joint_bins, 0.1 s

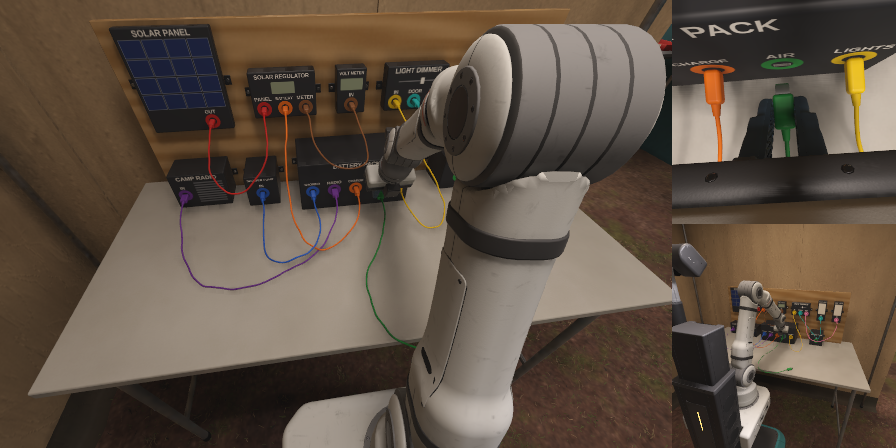R joints 9 11 117 11 23 -19, 594 -66 74, 49 0 -87, 1 -100 0, 17. Torso joints 274. Base. Head -8 44. Camera 5 139 550, 71 -10 -70, -14 -99 0

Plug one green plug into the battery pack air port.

127 131 125 127 129 129 0 128 128 128 128 128 128
